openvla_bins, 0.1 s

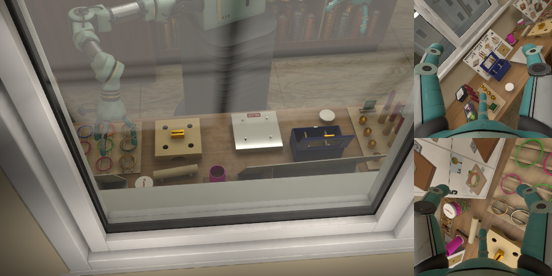R -310 16 1458, -6 93 37, 16 -36 92, 129, tips 0 -73 147, 63 36 147, -63 36 147. L 496 -432 1536, -47 74 -48, -86 -27 43, 142, tips 0 82 147, 71 -41 147, -71 -41 147. Base. Camera 1294, -2 -62 -78

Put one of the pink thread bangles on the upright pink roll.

124 131 131 127 120 118 204 128 130 128 125 127 128 131 127 128 128 128 128 128 128 128 255 128 128 128 128 128 128 128 128 128 128 128 128
